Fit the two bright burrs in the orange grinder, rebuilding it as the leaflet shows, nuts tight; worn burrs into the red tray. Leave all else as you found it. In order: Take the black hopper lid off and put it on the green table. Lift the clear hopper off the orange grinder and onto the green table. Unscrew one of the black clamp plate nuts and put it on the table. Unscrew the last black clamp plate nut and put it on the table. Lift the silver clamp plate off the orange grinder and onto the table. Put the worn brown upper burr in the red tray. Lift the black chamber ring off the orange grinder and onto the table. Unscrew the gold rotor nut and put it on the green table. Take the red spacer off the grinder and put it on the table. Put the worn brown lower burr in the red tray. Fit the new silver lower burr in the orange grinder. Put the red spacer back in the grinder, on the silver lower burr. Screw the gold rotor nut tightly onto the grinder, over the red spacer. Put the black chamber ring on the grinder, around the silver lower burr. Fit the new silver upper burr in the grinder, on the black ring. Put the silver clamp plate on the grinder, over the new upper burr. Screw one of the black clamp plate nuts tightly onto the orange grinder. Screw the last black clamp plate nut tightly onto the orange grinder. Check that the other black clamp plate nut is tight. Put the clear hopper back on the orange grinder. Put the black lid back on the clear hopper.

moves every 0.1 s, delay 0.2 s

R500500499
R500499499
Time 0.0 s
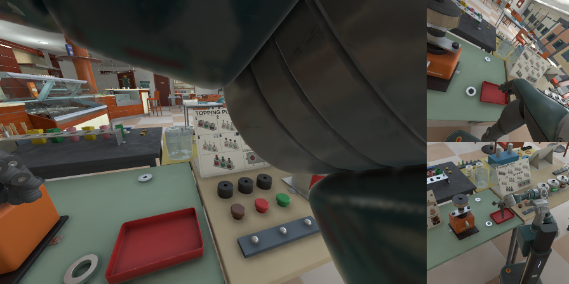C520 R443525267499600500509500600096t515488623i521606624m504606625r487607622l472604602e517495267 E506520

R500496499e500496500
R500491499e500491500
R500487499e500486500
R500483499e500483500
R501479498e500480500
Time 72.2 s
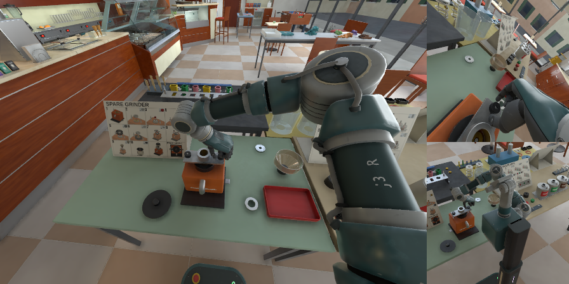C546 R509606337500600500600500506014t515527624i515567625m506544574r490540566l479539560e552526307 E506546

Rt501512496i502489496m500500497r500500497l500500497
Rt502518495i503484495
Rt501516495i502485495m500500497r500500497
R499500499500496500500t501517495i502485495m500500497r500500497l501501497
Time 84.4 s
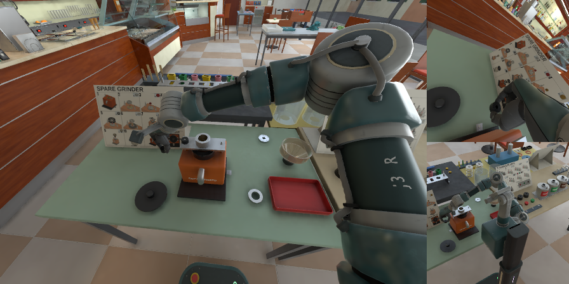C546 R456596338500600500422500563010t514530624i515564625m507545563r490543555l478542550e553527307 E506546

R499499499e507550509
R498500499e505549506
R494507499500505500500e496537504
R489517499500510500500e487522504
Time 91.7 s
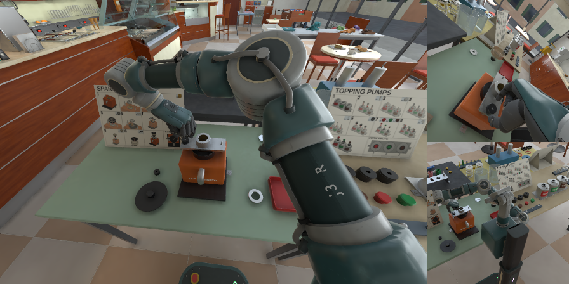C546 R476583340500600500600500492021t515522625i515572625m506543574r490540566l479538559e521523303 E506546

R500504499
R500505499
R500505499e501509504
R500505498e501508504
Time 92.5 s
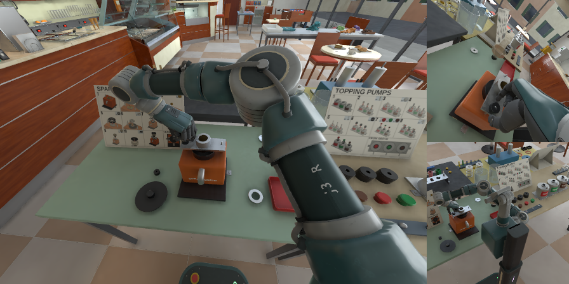C546 R476587341500600500600500492021t515522625i515572625m506543574r490540566l479538559e521526305 E506546

Ri499501501
hold
hold
hold
R500499498
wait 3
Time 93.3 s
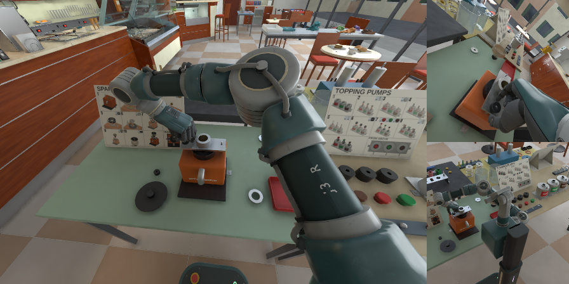C546 R476587340500600500600500492021t515522625i515572626m506543574r490540566l479538559e521526305 E506546

Rt500507500i500493500
Rt500512500i501487500
Rt500506499i501493499l500501500
Rt501518495i502482494m500500498r500500498l500501499
Rt503530487i505470486m500500497r500500497l501500497
Rt504538482i507463481l501500497
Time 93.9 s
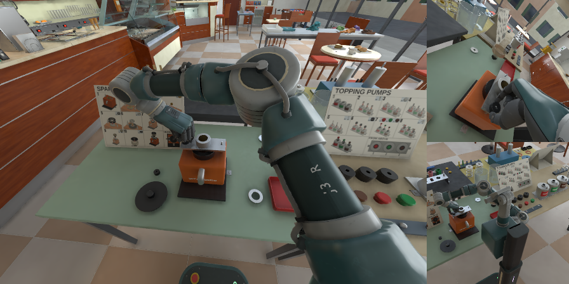C546 R476587340500600500600500492012t515528625i515566626m506543574r490540566l479539559e521526305 E506546

R500499498500494500500i507464482m500500497r500500497
R500499498500483500500t503529488i505470487m500500497r500500497l501500498e511505504
R501499498500468500500t501521493i503477492m500500497l500500498e522507507
R501499498499454501500t501525490i505474489m500500497r500500497l500500498e532504507
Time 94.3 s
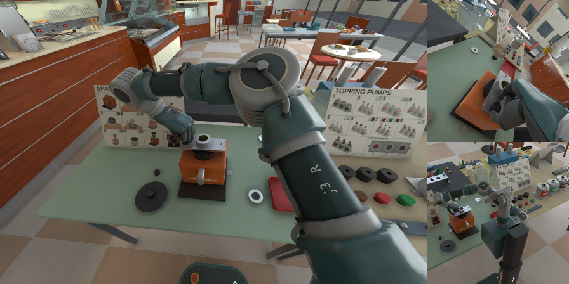C546 R476587340500600500600500498008t516531624i516564625m506544571r490540562l479539556e523526305 E506546

R501499498500445501500t501529488i506470487m500500497l500500498e539501506
R502499499500442500500t502533485i507467484m500500497r500501497l500501498
R502500499500441500500t502536483i507464482m500500497l500501498
R502499499500441500500m500500497
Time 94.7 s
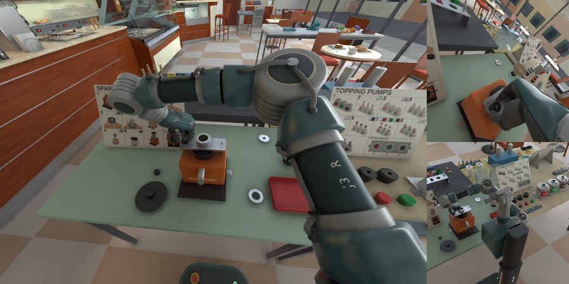C546 R476587340500600500581500559008t517531624i515564625m506544567r491540559l479539553e538527308 E506546

R502499499500447501500r499501499l500501499e550501497
R502500499500458501500m500501498r499501499
R502499499501472500500
R502499500501486500500
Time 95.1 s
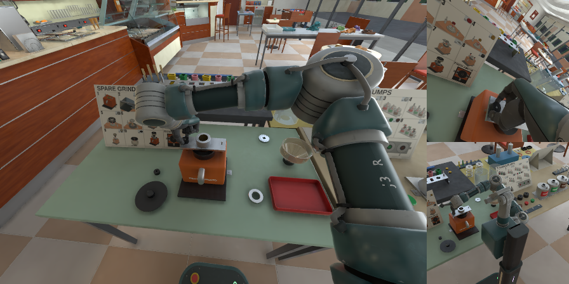C546 R476587340500600500517500598008t517530624i515564625m506544564r490541557l479541552e555527307 E506546

R501500500500495500500t500536483r500501499l500501499
hold
hold
R502499500500489500500t500533485i507467484r500501499
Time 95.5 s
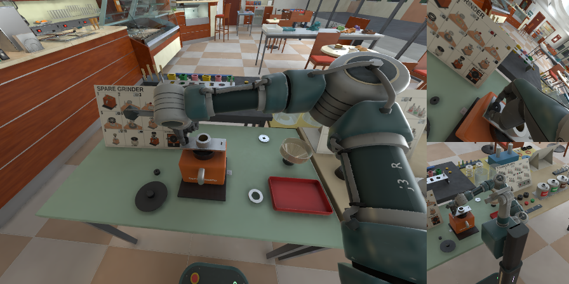C546 R476587340500600500499500600008t518531624i515564625m506545563r490542556l478541551e559528307 E506546

R502500500500476500500t499529488i506471487e523505496
R502500500500461500500t499526490i505474490
R502500500500451500500t498522492i504477492e536515493
R502499501500449501500t497521492i504479492e532515493
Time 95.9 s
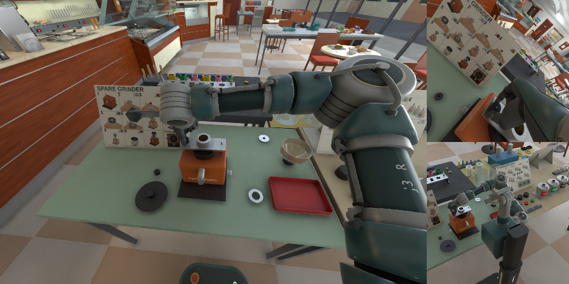C546 R476587340500600500477500597009t517531624i515564625m506545563r490543556l478542550e566530305 E506546

R501499501500452501500t497519493i504479492
R500499501500454501500t497518494i504480493
R500499501500455501500e506527503
R500499501500455501500i502481493e496524506
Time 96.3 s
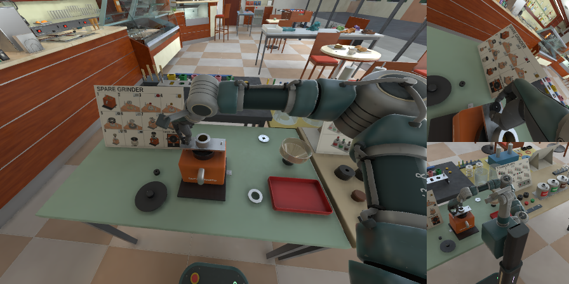C546 R476587341501600500420501561009t516530624i516564625m506545563r490543555l478542550e575537304 E506546

R500499501500453501500t499518494i501482494
R499499502500449501500t500518494
R499499502500446501500e463522514
R498499502500443500500
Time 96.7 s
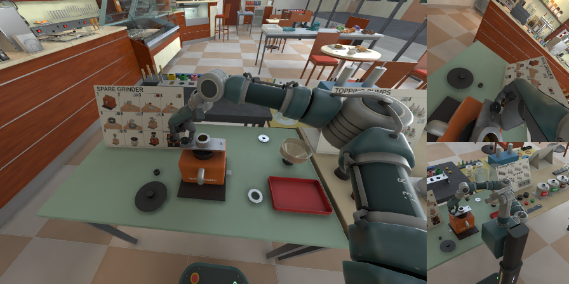C546 R477587341501600500400501500010t515530624i516564625m506545563r490543555l478542550e570548308 E506546

R498499501500442500500
R498499501500441500500e438498508
R498499500500441500500e436481503
R498499500500441500500e436474497
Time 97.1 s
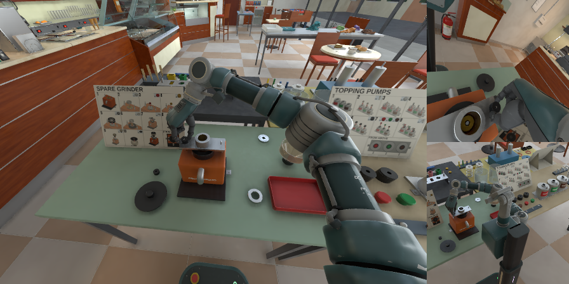C546 R476587341500600500430500429010t516530624i516565626m506545563r490543555l478542550e550551312 E506546

R498499499500447500500e443472493
R498500499500455500500e450466489
R498500499500462500500e455461484
R499499499501466499500e458464481
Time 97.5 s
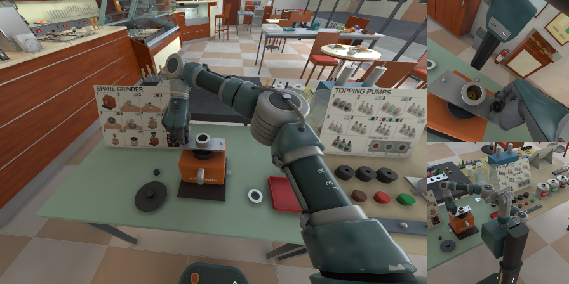C546 R477587340500600500499500400010t516530624i516565626m506545563r490543555l478542550e528539310 E506546

R499499499501468499500e464473481
R499500499500471500500e473483485
R499500498500479500500
R499500498500488500500
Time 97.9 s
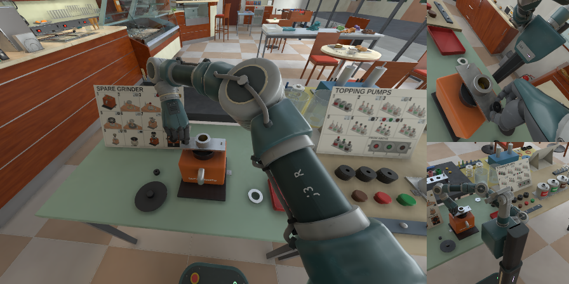C546 R477587341500600500545500411009t515530624i516565626m506545563r490543555l478542550e515527303 E506546

hold
R499500498500498500500
hold
Rt500517495
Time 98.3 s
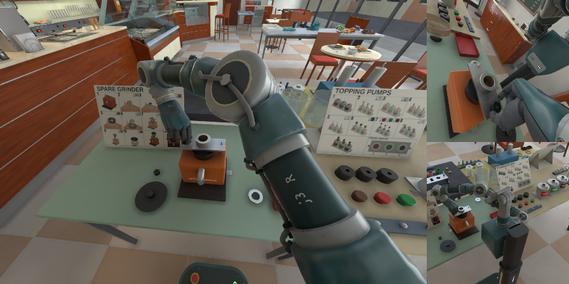C546 R477587340500600500558500418009t515530624i516565626m506545563r490543555l478542550e513526302 E506546

Rt500512497i501487496
R499500498500501500500t500503499i500496499
R499500498500504500500t500499500i500501500
R499500498500513500500t500499500i500501500
R499500499501524500500t500499500i501502500e513512509
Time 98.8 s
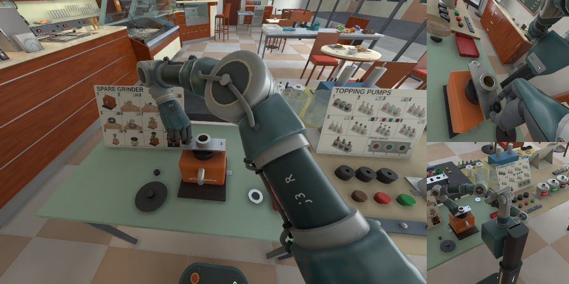C546 R477587340500600500557500418011t515529624i516565626m506545563r490543555l478542550e513527302 E506546

R500500499501540500500t499498500i500502500e530517515
R501500499500551500500t499494500i500506500m500499502r500499502l500499501e547520517
R502499499500557501500m500499506r500499504l500499503e560520518
R501499499500558500500i499503500m500498507r500498507l501498506e566522513
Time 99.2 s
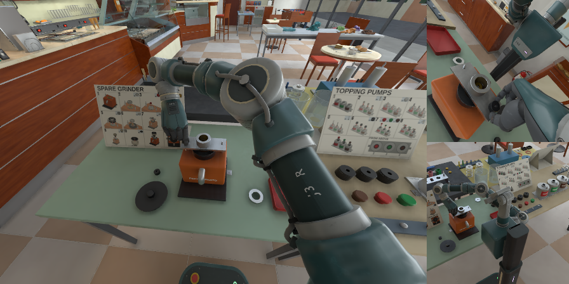C546 R476587340501600500509500400016t515526624i516569626m506544563r490543556l478542551e525532307 E506546

R501498499500559500500t500498500m500499507l500499504e569522507
R500499499501559500500m500500506r500499503e568517500
R500498499501558501500r500500502l500500502
R500499498501558501500r500500502e556488487
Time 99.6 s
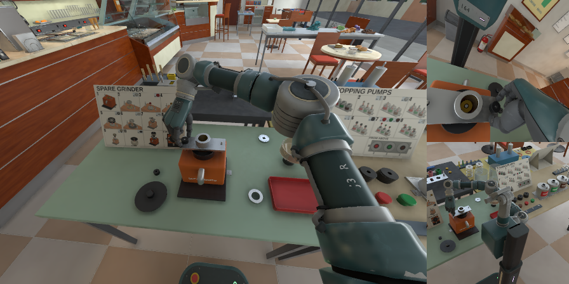C546 R476587341501600500433501425020t515522624i515572626m506543571r490541562l478540556e551539310 E506546

R500499498501559501500e546472482
R499500498501557500500r500500502l500500502
R499500498501552501500r500500502e515451478
R499501499501546501500
